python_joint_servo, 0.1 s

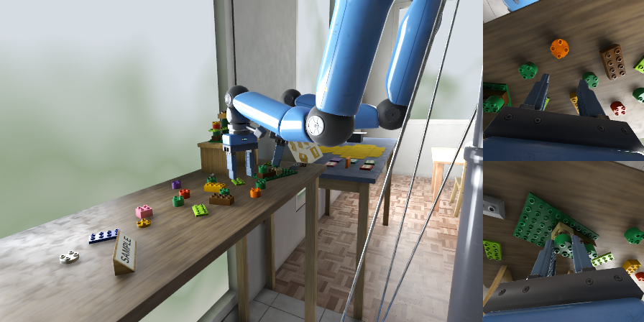R joints -14 4 102 4 -92 -16, 491 -97 967, 21 13 -97, -51 86 0, 31. L joints -13 8 99 0 -107 -7, 471 127 973, 0 0 -100, 33 94 0, 50. Torso joints 828. Base. Camera -88 787 1198, 63 -75 -21, -77 -64 -4
right.servo_j([-0.243, 0.063, 1.785, 0.072, -1.611, -0.283])
right.gripper.move(0.031)
left.servo_j([-0.221, 0.138, 1.732, 0.004, -1.868, -0.117])
left.gripper.move(0.050)
torso.move(0.828)
base.move(0.000, 0.000, 0.000)

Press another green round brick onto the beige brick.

right.gripper.move(0.000)
left.servo_j([-0.164, 0.122, 1.745, -0.001, -1.867, -0.013])
